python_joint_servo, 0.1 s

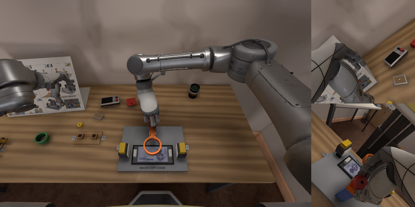R joints 80 24 -79 98 117 -93 -105, 460 15 156, 0 0 -100, -97 -23 0, 31, tips 14 24 134, 26 72 136, 7 71 136, -11 44 71. L joints 21 86 -37 133 44 -59 63, 542 391 213, 0 0 -100, -100 1 0, 73, tips 11 -7 134, 25 -96 136, 7 -95 135, -11 -43 71. Torso joints 786. Base. Head 0 52. Camera 131 3 678, 62 0 -79, 0 -100 0
right.servo_j([1.399, 0.427, -1.377, 1.717, 2.050, -1.631, -1.830])
right.gripper.move(0.031)
right.move_thumb(0.014, 0.024, 0.134)
right.move_index(0.026, 0.072, 0.136)
right.move_middle(0.007, 0.071, 0.136)
right.move_ring(-0.011, 0.044, 0.071)
left.servo_j([0.375, 1.499, -0.641, 2.314, 0.765, -1.035, 1.102])
left.gripper.move(0.073)
left.move_thumb(0.011, -0.007, 0.134)
left.move_index(0.025, -0.096, 0.136)
left.move_middle(0.007, -0.095, 0.135)
left.move_ring(-0.011, -0.043, 0.071)
torso.move(0.786)
base.move(0.000, 0.000, 0.000)
head.move(0.000, 0.901)

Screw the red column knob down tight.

right.servo_j([1.388, 0.450, -1.367, 1.728, 2.055, -1.587, -1.756])
right.gripper.move(0.014)
right.move_thumb(0.016, 0.039, 0.131)
right.move_index(0.025, 0.064, 0.134)
right.move_middle(0.006, 0.066, 0.134)
right.move_ring(-0.011, 0.044, 0.069)
left.servo_j([0.376, 1.498, -0.641, 2.314, 0.766, -1.036, 1.102])
left.move_thumb(0.012, -0.007, 0.134)
left.move_ring(-0.011, -0.043, 0.072)
